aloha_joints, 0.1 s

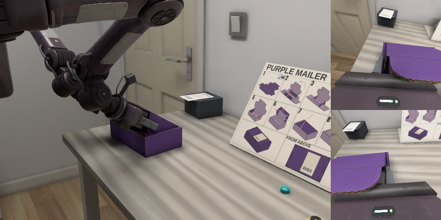R joints 95 15 -127 114 -75 -64 25, 501 -95 930, 82 -8 -56, -10 -99 -1, 2. L joints 99 32 -135 120 -20 -65 -35, 518 97 932, 83 -8 -56, -9 -100 1, 18. Torso joints 771. Base. Camera -92 -834 1269, 63 72 -30, 75 -66 -2
[1.719, 0.552, -2.362, 2.086, -0.354, -1.127, -0.612, 0.16, 1.650, 0.254, -2.218, 1.994, -1.310, -1.116, 0.434, 0.02, 0.771, 0.000, 0.000, 0.000]

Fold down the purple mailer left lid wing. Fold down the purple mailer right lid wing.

[1.719, 0.605, -2.326, 2.164, -0.411, -1.169, -0.604, 0.16, 1.650, 0.255, -2.218, 1.995, -1.309, -1.117, 0.435, 0.00, 0.771, 0.000, 0.000, 0.000]
